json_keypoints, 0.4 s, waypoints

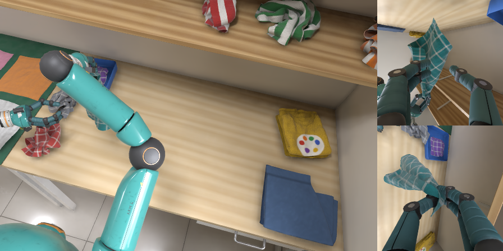R 616 8 1207, 64 15 -75, 73 17 66, 0, tips 0 -3 145, 12 1 146, -12 3 147. L 560 174 1004, 60 -79 -15, 80 60 0, 36, tips 0 27 146, 12 -26 147, -12 -26 146. Base. Camera 109 -404 1842, 53 8 -84, 25 -97 6
{"right": {"points": [539.4, -10.1, 1297.6, 609.1, 6.5, 1200.8, 623.7, 9.8, 1214.0], "thumb": [0.0, -2.8, 144.8], "index": [11.5, 0.9, 146.4], "middle": [-11.5, 2.6, 147.2]}, "left": {"points": [488.0, 269.1, 1021.8, 582.1, 191.4, 1004.2, 537.3, 157.5, 1004.4], "thumb": [0.0, 27.2, 145.7], "index": [11.5, -26.3, 146.9], "middle": [-11.5, -26.0, 146.4]}, "base": [0.0, 0.0, 0.000]}

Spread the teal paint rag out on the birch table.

{"right": {"points": [539.5, -9.1, 1298.0, 609.2, 7.0, 1201.1, 623.9, 10.4, 1214.3], "thumb": [0.0, 25.2, 125.3], "index": [11.5, -21.2, 132.3], "middle": [-11.5, -23.0, 132.2]}, "left": {"points": [487.1, 270.3, 1019.7, 581.2, 192.5, 1002.8, 536.1, 158.4, 1002.8], "thumb": [0.0, 26.7, 145.6], "index": [11.5, -25.6, 146.7], "middle": [-11.5, -26.1, 146.4]}}
